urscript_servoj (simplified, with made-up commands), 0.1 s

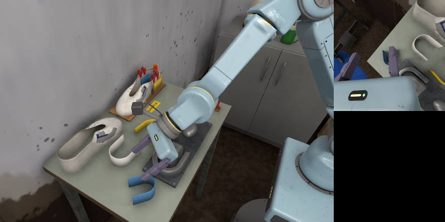R joints 1 34 41 115 19 -13 143, 544 339 173, 50 59 -63, 76 -65 -1, 72. Torso joints 456. Camera 322 631 638, 33 -66 -67, -87 -49 5
servoj([0.0120, 0.5891, 0.7215, 2.0118, 0.3261, -0.2226, 2.5010])
rq_move(0)
set_torso([0.456])

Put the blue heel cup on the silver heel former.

servoj([0.0141, 0.6259, 0.7232, 2.0168, 0.3245, -0.2607, 2.4995])
